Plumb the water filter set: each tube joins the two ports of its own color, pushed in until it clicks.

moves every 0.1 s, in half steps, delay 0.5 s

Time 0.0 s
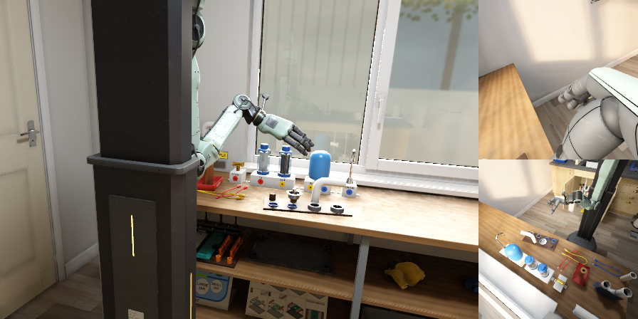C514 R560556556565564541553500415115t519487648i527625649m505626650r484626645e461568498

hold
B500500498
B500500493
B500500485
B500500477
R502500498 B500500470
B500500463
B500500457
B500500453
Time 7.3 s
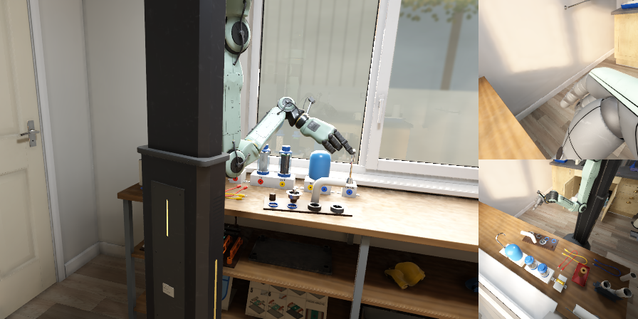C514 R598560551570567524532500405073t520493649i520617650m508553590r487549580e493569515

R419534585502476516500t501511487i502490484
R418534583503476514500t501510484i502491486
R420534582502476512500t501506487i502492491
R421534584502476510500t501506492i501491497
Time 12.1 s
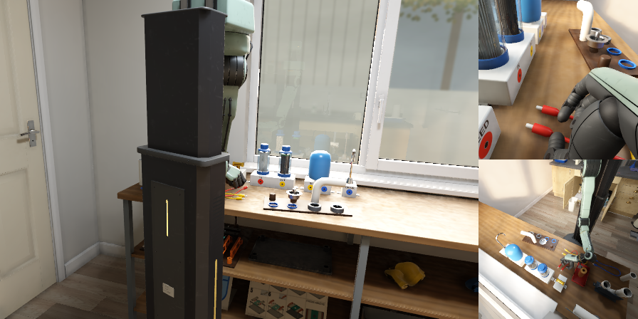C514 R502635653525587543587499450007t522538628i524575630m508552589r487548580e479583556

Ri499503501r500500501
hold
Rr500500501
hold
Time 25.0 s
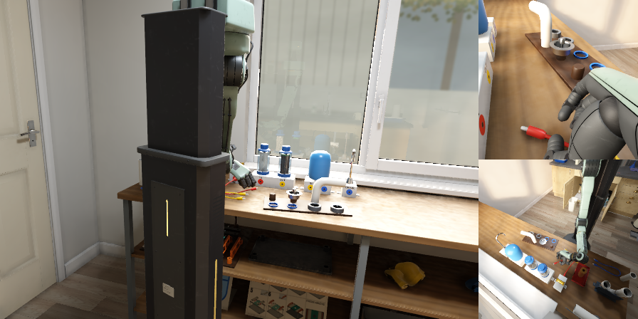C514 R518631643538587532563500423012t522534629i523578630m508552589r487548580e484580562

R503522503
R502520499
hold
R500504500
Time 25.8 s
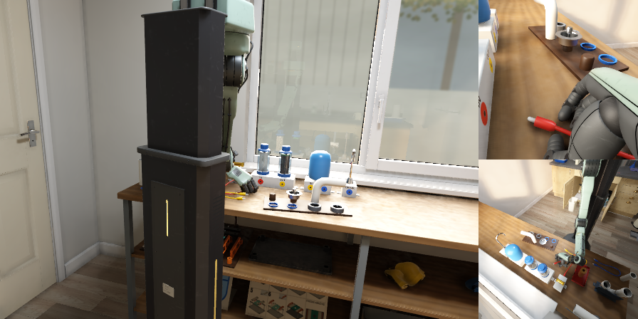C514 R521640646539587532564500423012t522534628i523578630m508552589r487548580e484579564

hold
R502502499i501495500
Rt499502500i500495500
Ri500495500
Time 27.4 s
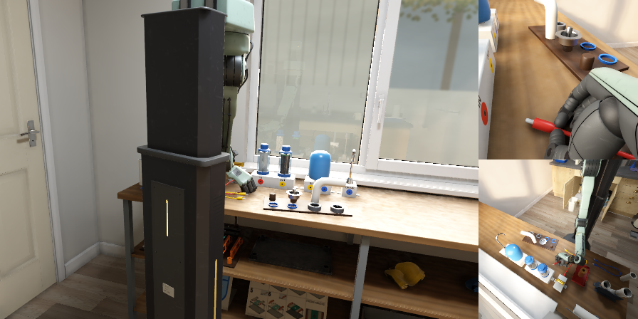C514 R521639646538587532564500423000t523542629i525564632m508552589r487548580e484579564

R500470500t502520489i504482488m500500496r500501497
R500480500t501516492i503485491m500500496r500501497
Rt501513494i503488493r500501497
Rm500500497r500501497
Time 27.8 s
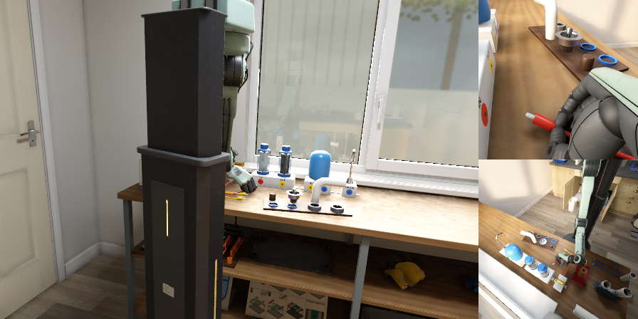C514 R521639646538587532564500423000t523545628i525561630m508552584r487548575e485579564

Rt501514493i503487492m500501497r500501497
R500498500r500501498
R502498499500498500500m500501499r500502499
R509498496495484504500
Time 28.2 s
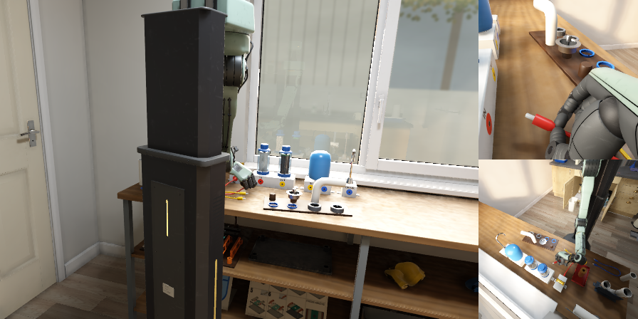C514 R521634646538587532564500423000t523544629i525562631m509552579r487549571e485579564

R518498495491470510500
R522498496490464513500
R521498494489464511500
R521498494488464507500
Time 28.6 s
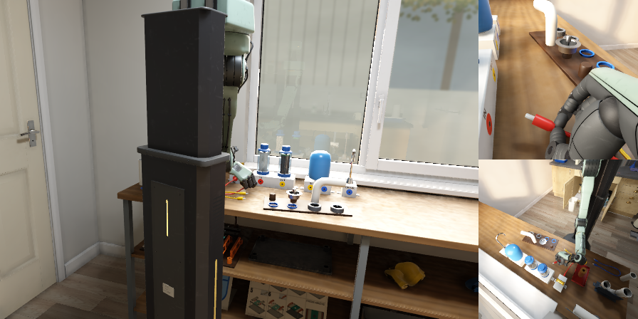C514 R521634646538587532564500423000t523544629i525562631m509553576r487550568e485579564

R520498497486464508500
R523498498486464508500
R520498497485466506500
R512498498490480502500
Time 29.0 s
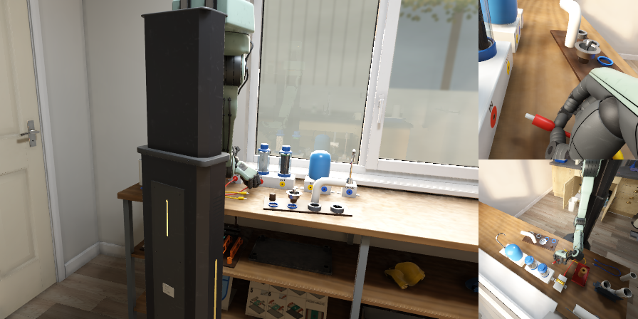C514 R524634645524591533580500439000t523544629i525562631m509554575r487552567e487583557

hold
hold
hold
hold
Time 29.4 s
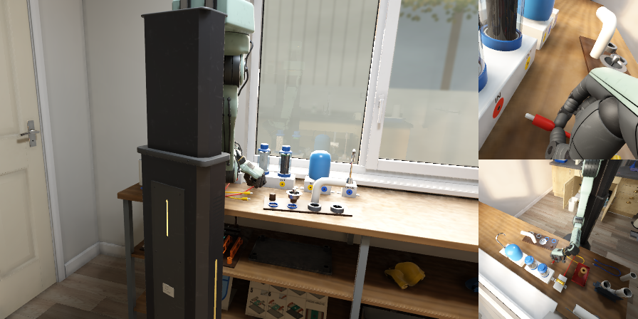C514 R528633644510596527593500464000t523544629i525562631m509554575r487552567e490586550

R504500511498500501500
R508502527494500502500
R510502531493500503500t501515492i503486491
R509502529494500502500
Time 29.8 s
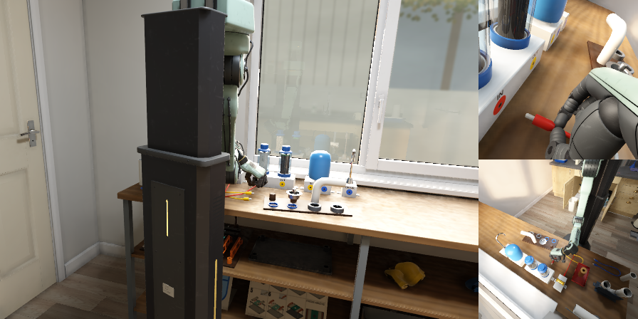C514 R529633644509596525595500469000t523544629i525562631m509554575r487552567e491586549

R507500523t502518490i504484489
R505498518t502520488i504481487
Rt503523486i505479484
R501498504501500502500t502519489i504482488m500501499r500500499
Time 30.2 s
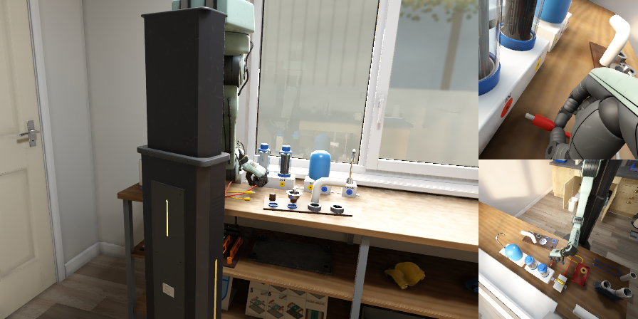C514 R530634647508597522595500469000t523544629i525562631m509554575r487552567e491585553

Rt501515492i503486491
R500498500500500500500t501514493i503487492
hold
R500500500m500500501
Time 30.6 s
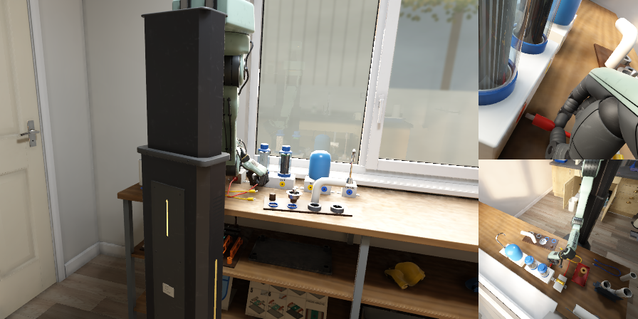C514 R532634651507598520595500469000t523545629i525562631m509554575r487552567e492582560

R500502500
R501504502r500500501
R501502504
R501500504
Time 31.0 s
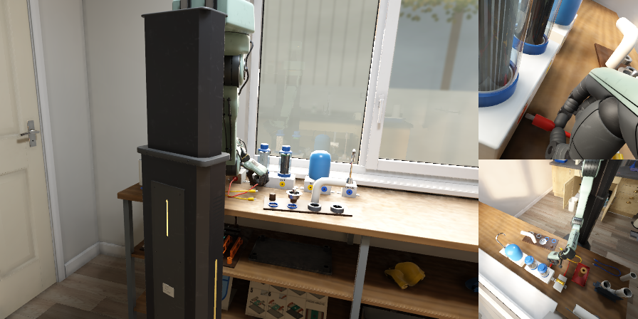C514 R532634652507598521595500468000t523544629i525562631m509555575r487552567e492581560

R501500504
R502500506
R503500507
R503500507
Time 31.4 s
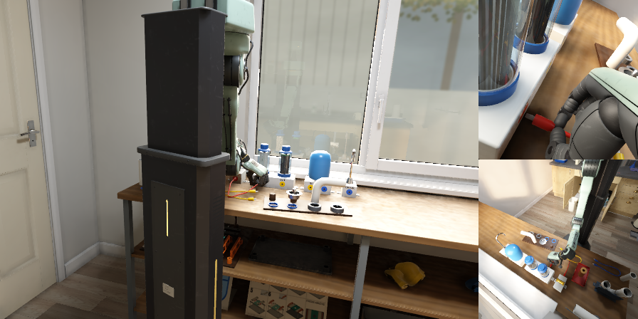C514 R532634652507598521595500468000t523544629i525562631m509555575r487552567e492581560

R501498508t502517491i504485490
R501498508t502519489i504482488
Rt503522487i505480485
Rt503524485i505478483
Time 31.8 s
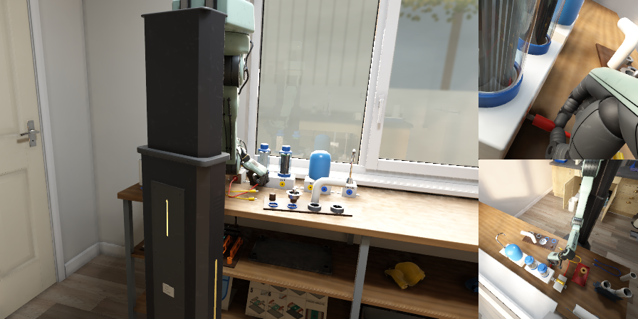C514 R532634653507598520595500468000t523544629i525562631m509555575r487552567e493581561

Rt504527482i506475480
R499498498
R497498493
R499502492t504527482
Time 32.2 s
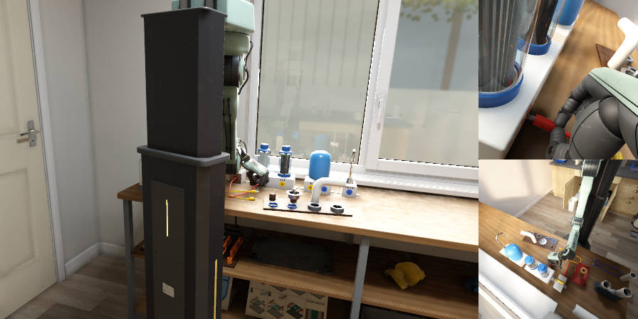C514 R532634653507598520595500468000t523545629i525562631m509555575r487552567e493580562

R500500494t503524485i505478483m500500499r500500499
Rt502520488i504481487m500500498r500501498
Rt502516491i503485490
Rt501514493i502487492
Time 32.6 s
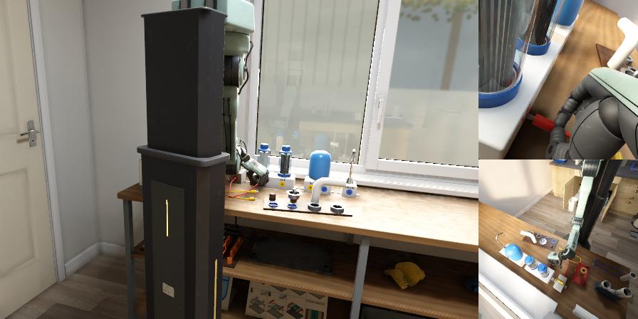C514 R532634653507598521595500469000t523545629i525561630m509555575r487552567e493581561

Rm500500501
R499500503i502487492r500499501
R499498503i502487491
R500498504
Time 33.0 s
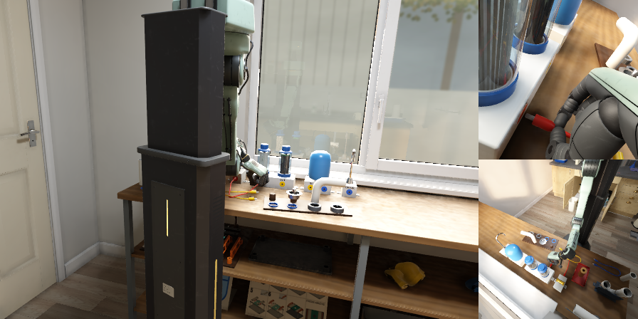C514 R532634652507598521595500469000t523545629i525561631m509555574r487553566e493581560

hold
R502500506
R503500507m500500501
R503498507
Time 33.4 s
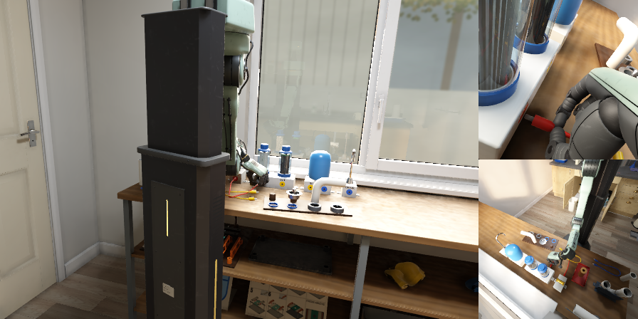C514 R532634652507598521595500468000t523545629i526561631m509555575r487552566e492581560

R503500507
Rt502517490i504484489
Rt502519488i504482487
Rt503522486i505480485
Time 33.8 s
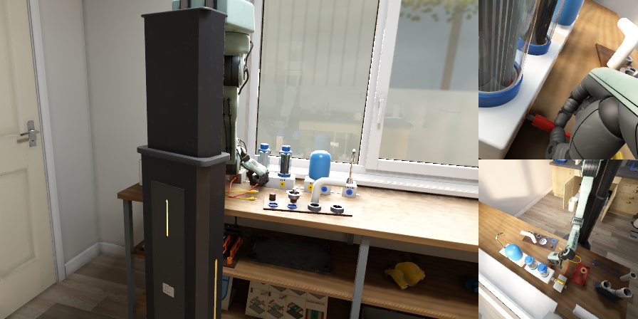C514 R532634653507598521595500469000t523545629i525561631m509555575r487552567e493581561

Rt503524485i505478483
R500498506t504528482i506475480
R502498510
R504496516
